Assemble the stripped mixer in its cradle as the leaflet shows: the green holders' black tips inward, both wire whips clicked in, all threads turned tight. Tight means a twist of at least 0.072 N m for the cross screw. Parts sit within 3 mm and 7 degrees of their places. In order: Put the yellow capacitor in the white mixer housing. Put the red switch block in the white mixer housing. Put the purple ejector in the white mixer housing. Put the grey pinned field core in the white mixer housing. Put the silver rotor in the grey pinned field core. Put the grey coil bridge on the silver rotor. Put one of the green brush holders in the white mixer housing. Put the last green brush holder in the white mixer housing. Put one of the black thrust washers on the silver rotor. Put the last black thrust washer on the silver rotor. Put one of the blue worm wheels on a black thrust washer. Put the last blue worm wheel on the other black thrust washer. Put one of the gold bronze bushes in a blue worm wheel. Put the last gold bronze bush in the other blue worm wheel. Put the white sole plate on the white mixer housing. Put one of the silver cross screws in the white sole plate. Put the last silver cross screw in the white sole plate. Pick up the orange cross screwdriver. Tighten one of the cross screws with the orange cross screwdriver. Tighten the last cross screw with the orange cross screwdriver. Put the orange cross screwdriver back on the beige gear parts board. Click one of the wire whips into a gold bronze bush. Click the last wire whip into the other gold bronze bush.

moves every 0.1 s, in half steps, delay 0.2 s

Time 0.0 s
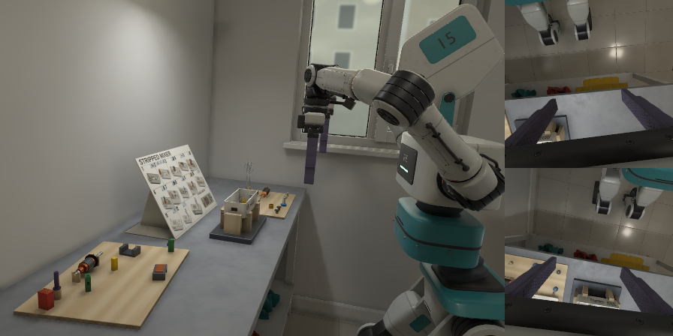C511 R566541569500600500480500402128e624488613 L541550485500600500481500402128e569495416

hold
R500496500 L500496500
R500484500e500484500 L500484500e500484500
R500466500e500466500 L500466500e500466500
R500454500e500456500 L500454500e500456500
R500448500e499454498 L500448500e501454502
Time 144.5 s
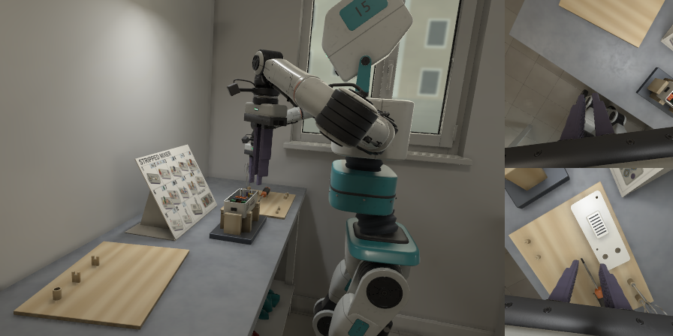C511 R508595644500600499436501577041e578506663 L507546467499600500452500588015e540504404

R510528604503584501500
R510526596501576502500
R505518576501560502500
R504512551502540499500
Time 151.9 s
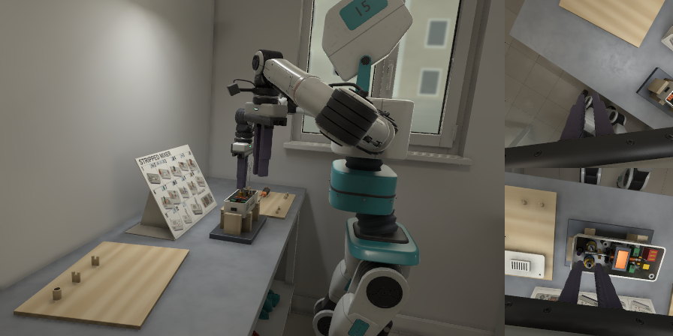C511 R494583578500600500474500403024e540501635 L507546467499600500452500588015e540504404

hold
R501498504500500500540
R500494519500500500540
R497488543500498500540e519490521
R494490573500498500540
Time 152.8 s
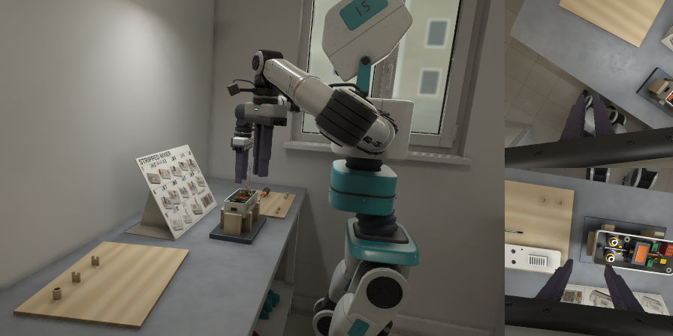C511 R493580594500600500475500403071e548500643 L507546467499600500452500588015e540504404

R493566597e527530527
R494568592e521526519
R496566585
R496552566
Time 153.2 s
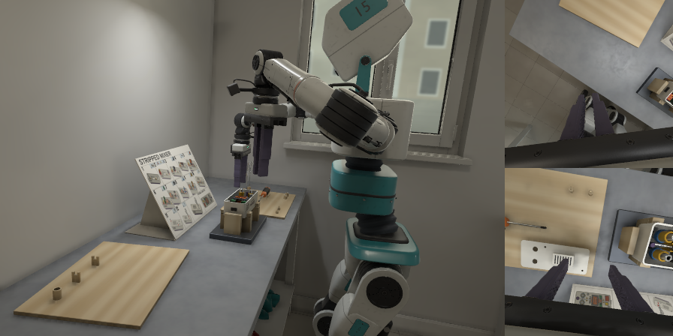C511 R491592616500600499476499403080e555507652 L507546467499600500452500588015e540504404

R496534545
R498516521
R500506506
hold
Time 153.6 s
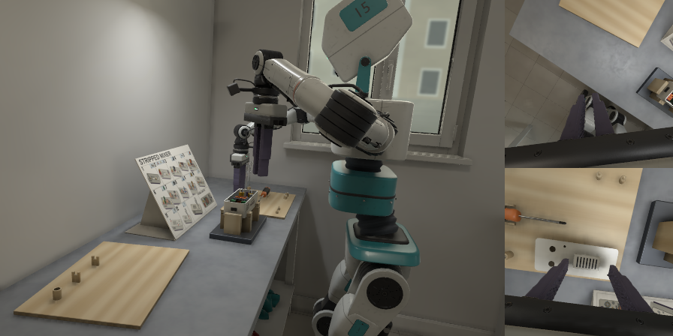C511 R490603631500600499476499403080e558512654 L507546467499600500452500588015e540505404

hold
R499516498
R501532496502498499500
R501536497
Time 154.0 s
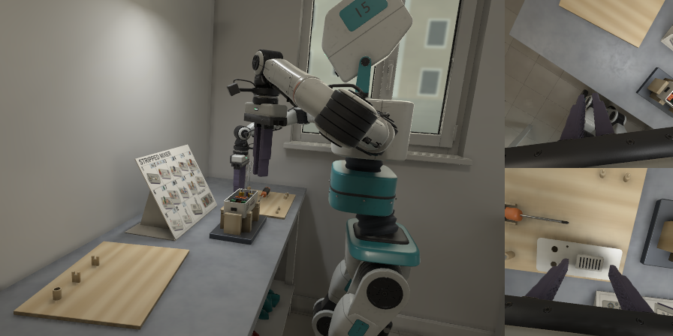C511 R490604632500600500476500403080e558513654 L507546467499600500452500588015e540505404

R499530498
R500516500
hold
hold
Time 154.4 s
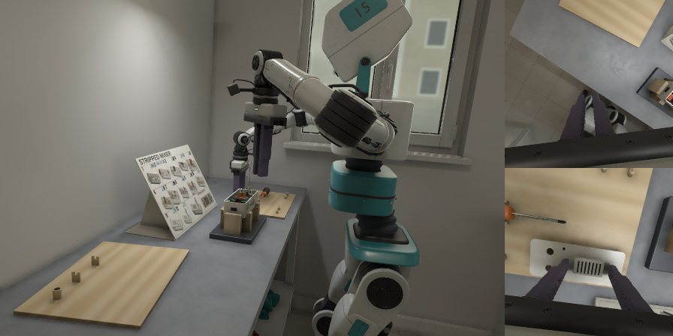C511 R490611631500600501477501403080e557516653 L507546467499600500452500588015e540505404

hold
R500500500500500500460
R500500500500500500460
R500500500500500500460
R500500500500500500460
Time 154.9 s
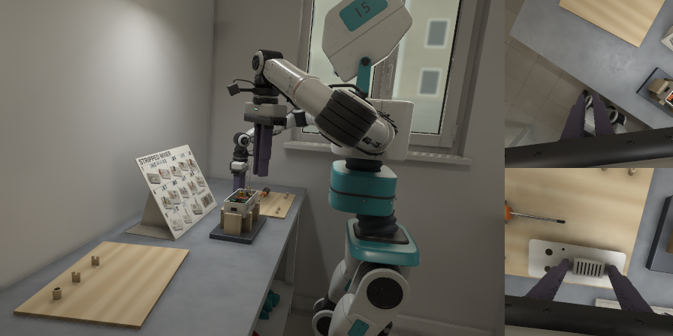C511 R491611631500600501477501403080e557516653 L507546467499600500452500588015e540505404

R500500500500500500490
R500500500500500500490
R500498500500500500490
R500482500
R501462496
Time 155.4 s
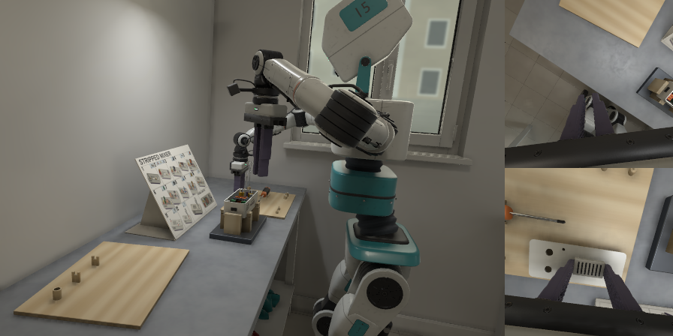C511 R491611631500600501477501403059e557516653 L507546467499600500452500588015e540505404

R500438481
R500422462
R502418441
R504420427e484456484
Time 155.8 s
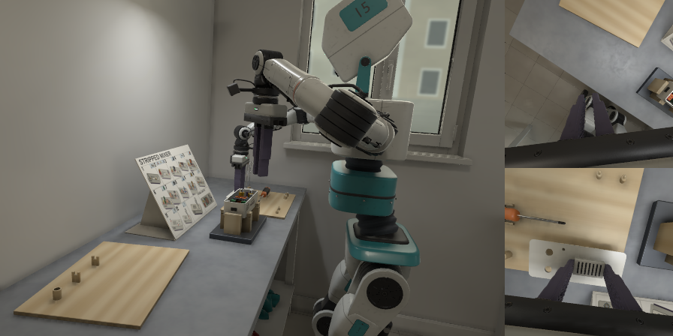C511 R491601629500600501477501403059e558513654 L507546467499600500452500588015e540505404

R502422422
R503426417
R504444408
R504464400
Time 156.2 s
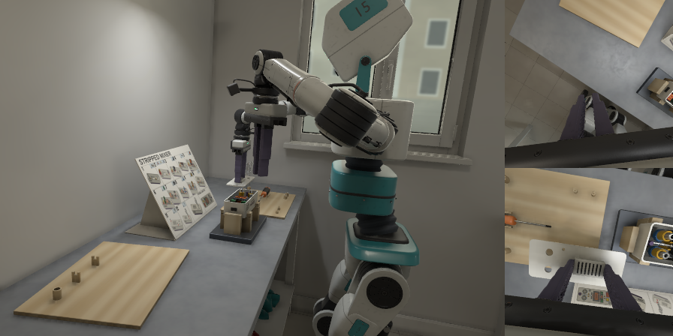C511 R491584613500600501477501403059e555504651 L507546467499600500452500588015e540504404

R505484391499502498500
R505494389e454486448
R505500389498500501500e455488443
R505500389e455492437
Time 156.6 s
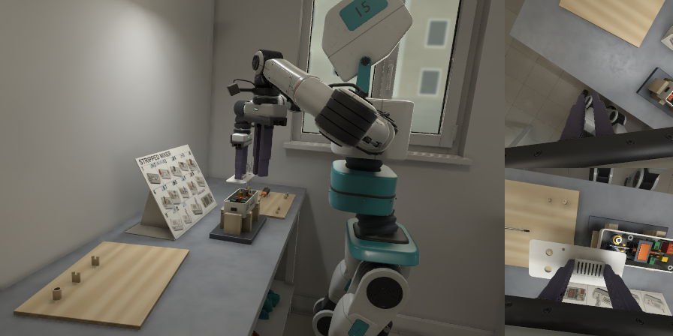C511 R492577590501600501476501403059e547499642 L507546467499600500452500588015e540504404

R504502394e458494436
R502500403
R503500424
R503500449
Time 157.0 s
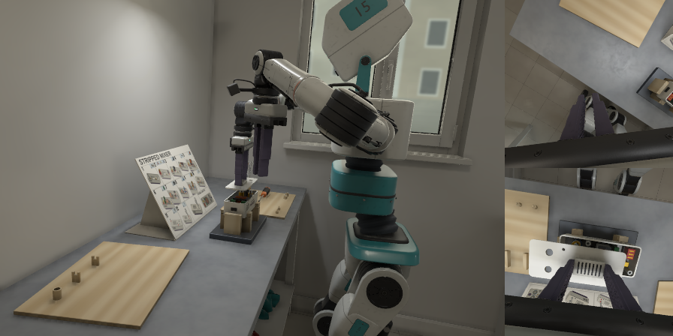C511 R493577567500600501476501403059e537497628 L507546467499600500452500588015e540504404

R500500475
hold
hold
hold
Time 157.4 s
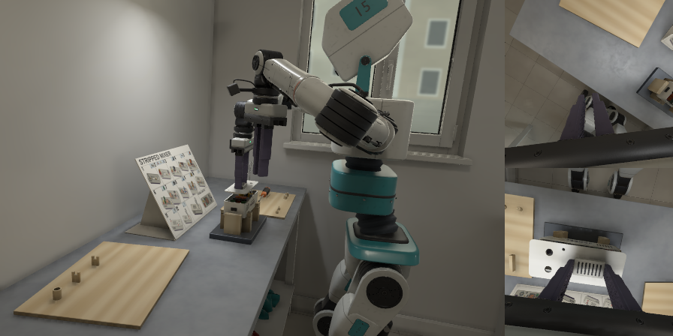C511 R493577557500600500476500403059e532497620 L507546467499600500452500588015e540504404

R501502502500502500500
R499506504
R499516503
R499526503
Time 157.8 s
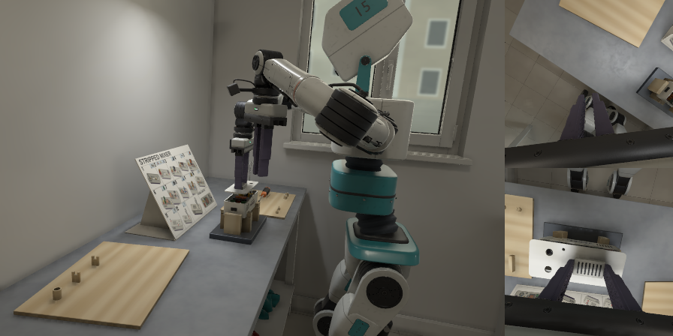C511 R493577557500600500475500403059e532497620 L507546467499600500452500588015e540504404

R500526500
R500522500
R500518500
R500516500
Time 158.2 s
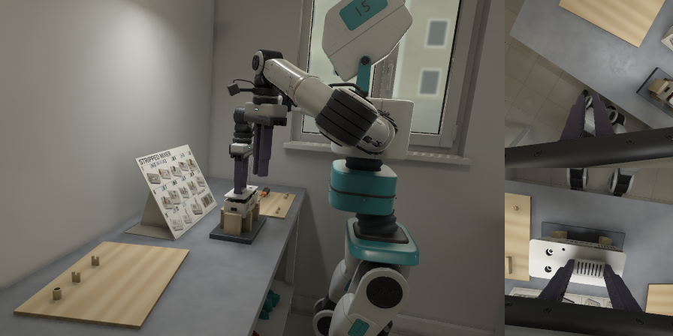C511 R493582558500600500475500403059e532499620 L507546467499600500452500588015e540504404

R500510500
hold
hold
R500500500500500500511
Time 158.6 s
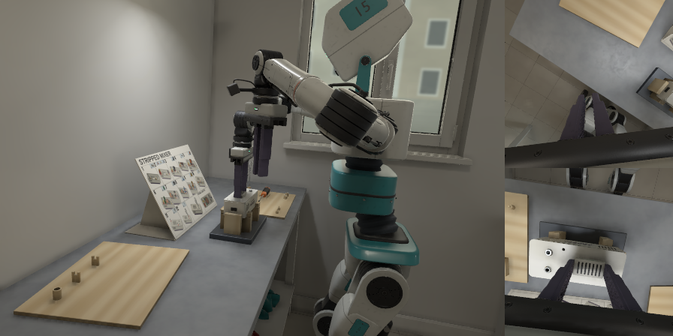C511 R493585558500600500475500403059e532501620 L507546467499600500452500588015e540504404

hold
hold
hold
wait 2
R500498500
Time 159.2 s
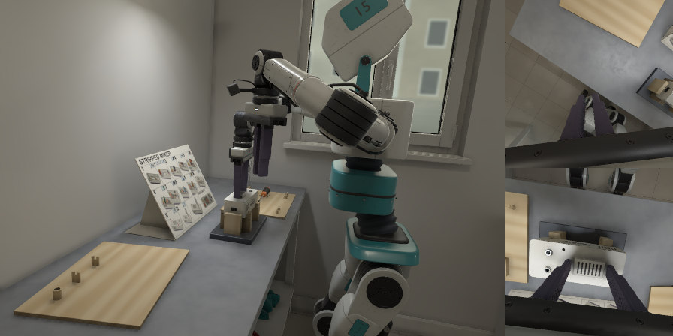C511 R493585558500600500475500403070e531501620 L507546467499600500452500588015e540504404

R500488500
R500478500
R500472500
R500474500
R500484500
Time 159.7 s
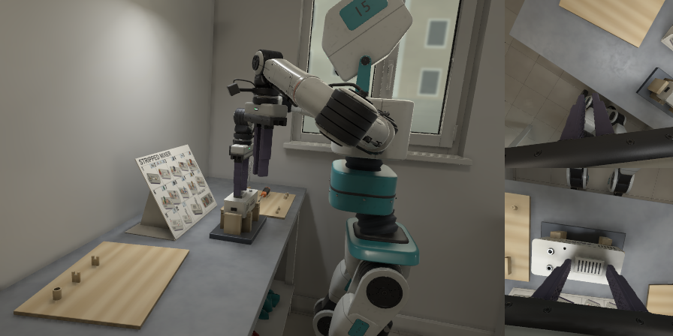C511 R493582558500600500475500403070e532500620 L507546467499600500452500588015e540504404

hold
R500500500
hold
R501500504500502500460
R508498518500506500460
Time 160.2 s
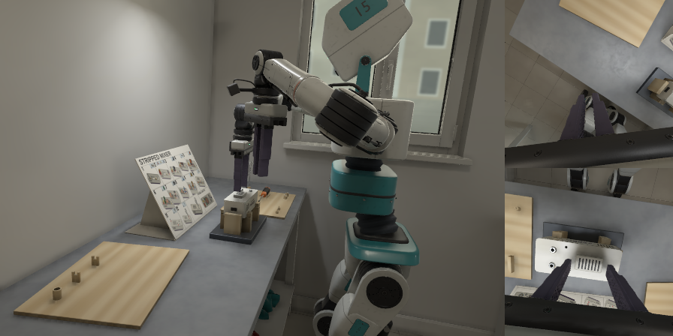C511 R493579558500600500475500403070e532498620 L507546467499600500452500588015e540504404

R518494536500510500460
R531496566500518500500
R543500589500524500479e553488580
R551504601500528500500e565490586
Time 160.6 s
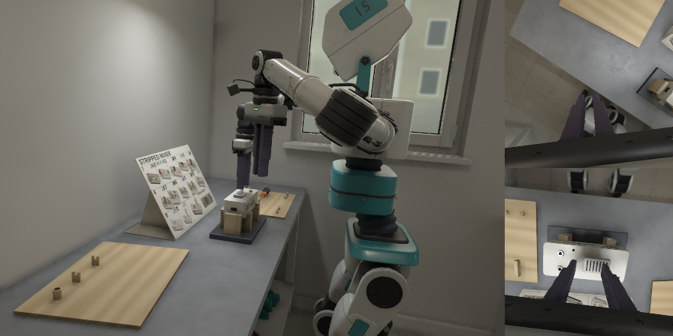C511 R496578563500600500469500405038e534498624 L507546467499600500452500588015e540504404

R552506603500528500500e574500586
R552512605499528498500e581508581
R552518605499528498500
R550524604501528497500
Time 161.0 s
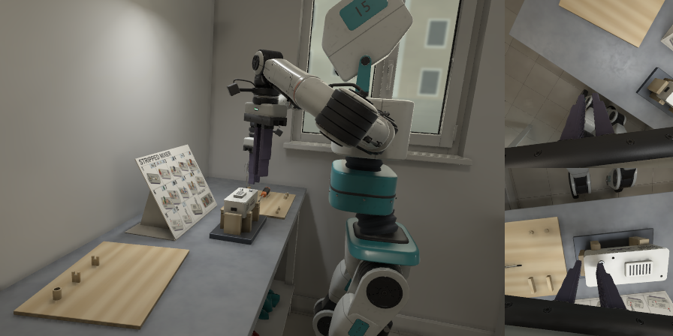C511 R507580585499600500450499413028e548496643 L507546467499600500452500588015e540504404

R549530602502528499500
R549534602502528499500
R549536602501528497500
R549536602501528497500e596526532
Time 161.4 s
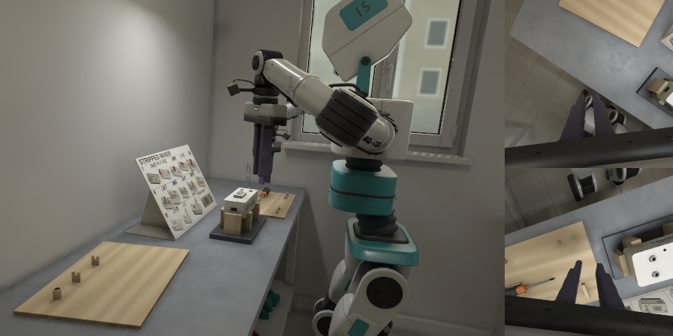C511 R518585608499600499433499426028e569501659 L507546467499600500452500588015e540504404

R551536601502528499500
R549534600502528499500
R549536602502528499500
R549536602502528499500
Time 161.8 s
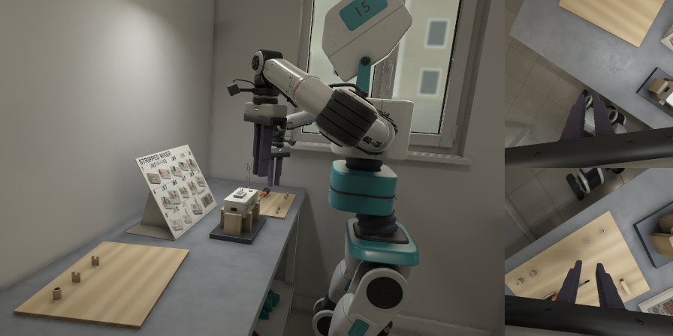C511 R529593630499600499418499442028e591509666 L507546467499600500452500588015e540504404

R549536600502528499500
R548536596502526499500
R546532590500524500500
R535524571500520500500
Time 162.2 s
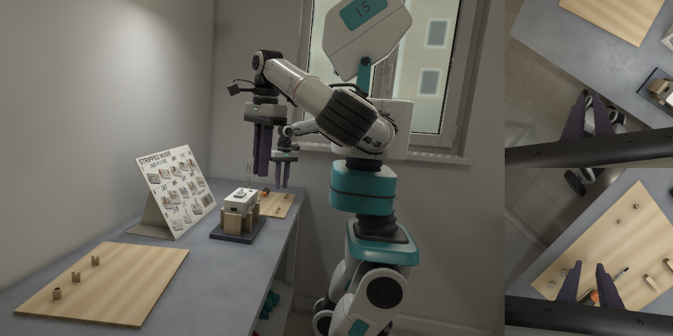C511 R540601653499600500408499461028e610516667 L507546467499600500452500588015e540504404

R522516550502514499500
R510508524
R502502508502502499500
hold
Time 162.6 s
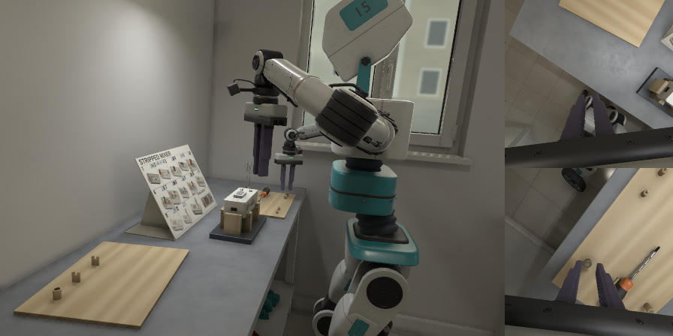C511 R547606666500600499404500473028e619518665 L507546467499600500452500588015e540504404

hold
R499516498
R499530498
R502532499
R502526499
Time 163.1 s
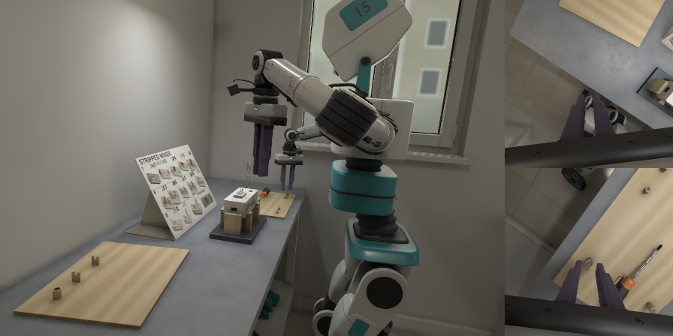C511 R547607667500600500404500474028e619518665 L507546467499600500452500588015e540504404

R500516500
hold
hold
hold
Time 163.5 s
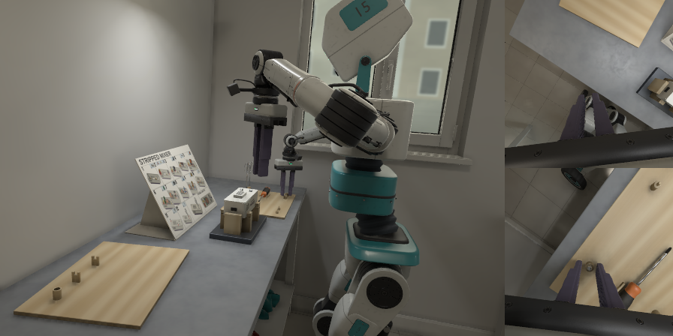C511 R547613666500600500404500474028e617518666 L507546467499600500452500588015e540504404

R500498500500500500472
hold
R500500500
hold
hold
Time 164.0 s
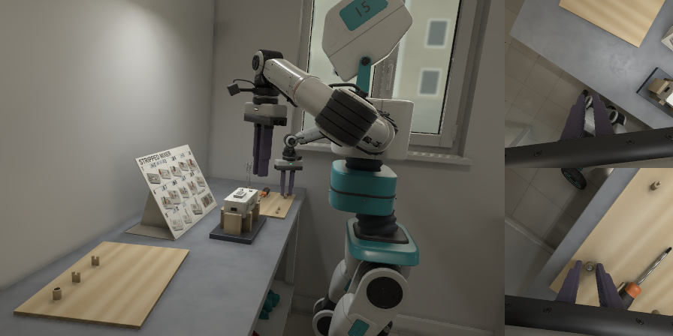C511 R547613667500600500404500474023e617518666 L507546467499600500452500588015e540504404

hold
R500490500
R500472500
R494454487500496500500
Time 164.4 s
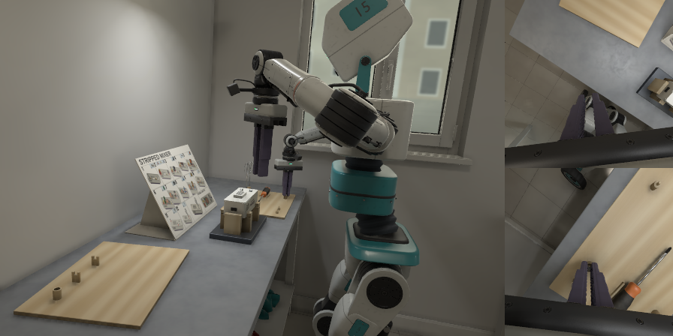C511 R547613667500600500404500474007e617518666 L507546467499600500452500588015e540504404

R484442463500488500500
R472444438500482500500
R462456415499474498500
R457466405499470498500
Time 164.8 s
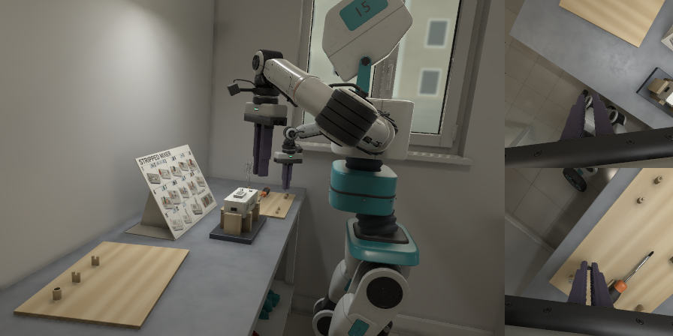C511 R545602661499600500405499468007e619518666 L507546467499600500452500588015e540504404

R456470401500470500500
R457470398498470501500e423474502
R457468398498468501500e411468497
R456468401498468501500e409466491
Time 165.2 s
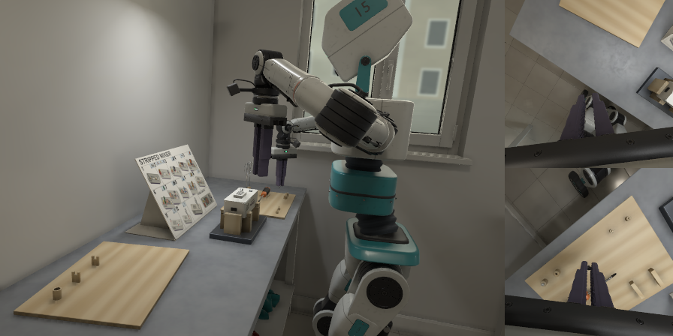C511 R535595640500600501415500448007e606515667 L507546467499600500452500588015e540504404

R456470401498470501500
R456468401500470500500
R456468401500470500500
R456470401497470499500
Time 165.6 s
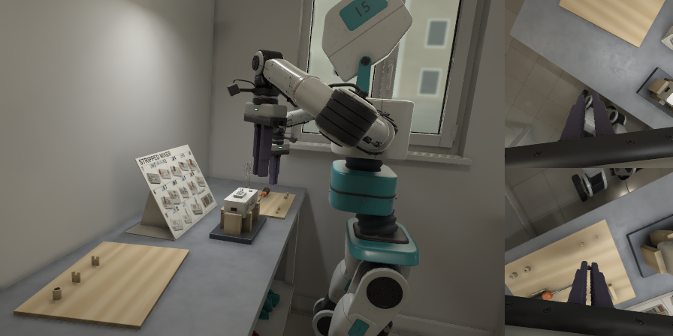C511 R526588618500600501429500429007e586508665 L507546467499600500452500588015e540504404

R456470401498470501500
R455472399498468501500e410470441
R455474399498468501500
R456476401498470501500
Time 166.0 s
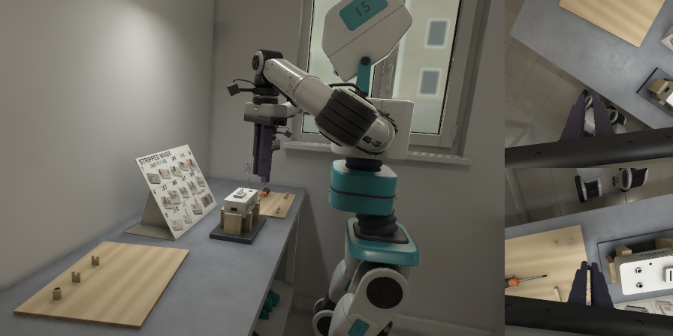C511 R516581596500600501448501415007e563502656 L507546467499600500452500588015e540504404

R457482405498472501500
R464488419498474501500
R475492441499482503500
R485494465499490503500
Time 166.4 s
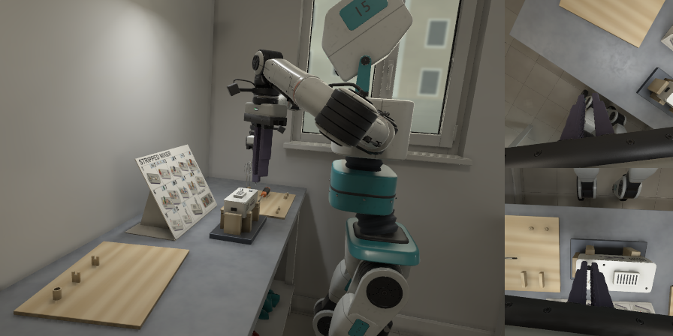C511 R507576575501600501468501405007e545498640 L507546467499600500452500588015e540504404

hold
R497500499
hold
hold
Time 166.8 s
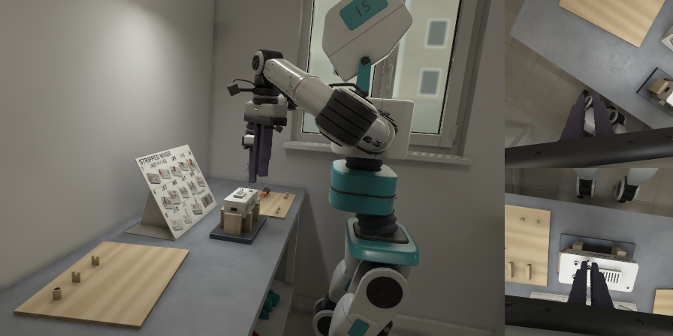C511 R504575568500600500475500403007e540497633 L507546467499600500452500588015e540504404

R499502503
R499508504
R499516503
R500520500
R500522500e497504497
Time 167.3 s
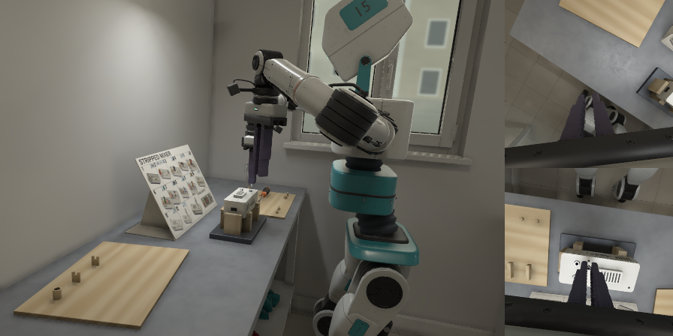C511 R503576569500600500475500403007e540498634 L507546467499600500452500588015e540504404

R500522500
R500520500
R501520502
R500520500
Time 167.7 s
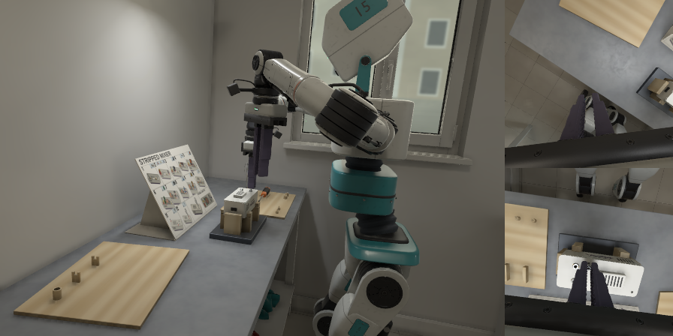C511 R503581569500600500475500403007e539499633 L507546467499600500452500588015e540504404

R500518500
hold
R500518500
hold
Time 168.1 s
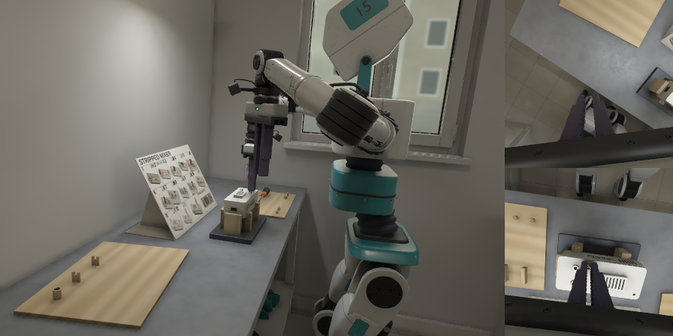C511 R504584569500600500475500403007e539501633 L507546467499600500452500588015e540504404

hold
R498500501500500500510
R498500501500500500506
hold
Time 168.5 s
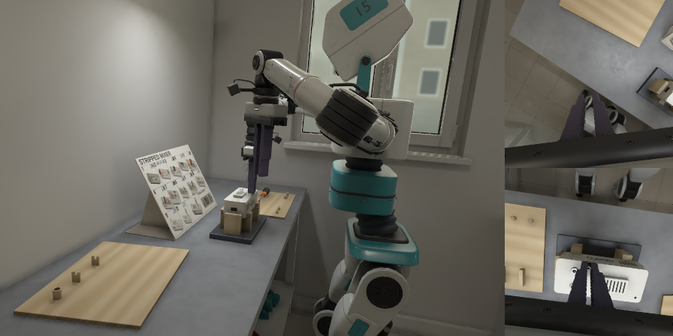C511 R504585569500600500475500403007e539502633 L507546467499600500452500588015e540504404

hold
R500498500
R500484500
R500472500
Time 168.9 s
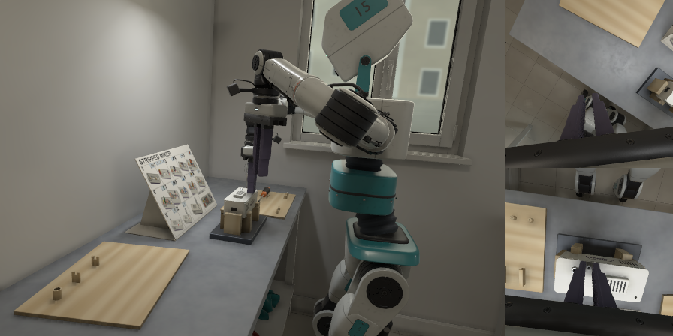C511 R503585569500600500475500403013e539502633 L507546467499600500452500588015e540504404

R500480500
R500494500
hold
hold
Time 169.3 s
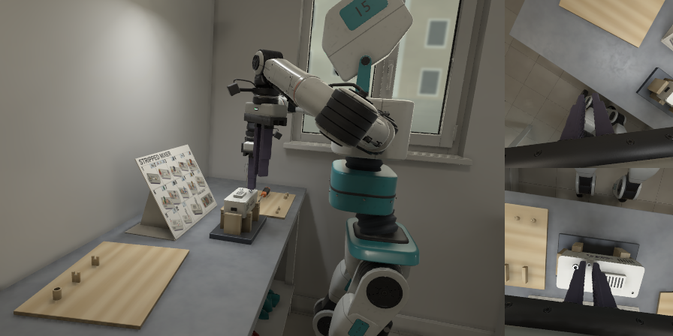C511 R503581569500600500475500403013e539500634 L507546467499600500452500588015e540504404

R506488511500504500515
R512480525501510502500
R525490557501520502500
R536506585500528500500
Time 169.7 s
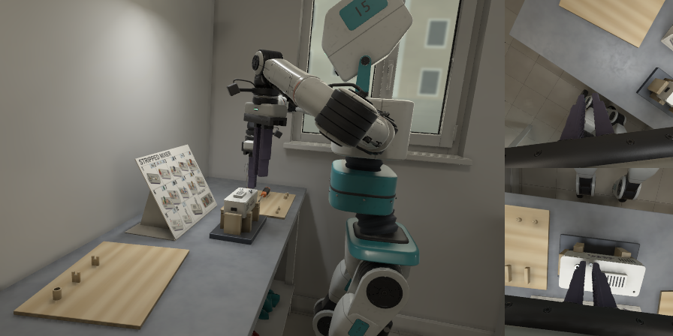C511 R504580571500600500473500404013e540500634 L507546467499600500452500588015e540504404

R543516602499534498500e577506576
R544520606499536498500e587510575
R544524606500536500500e591518568
R546528605502536499500e595522560
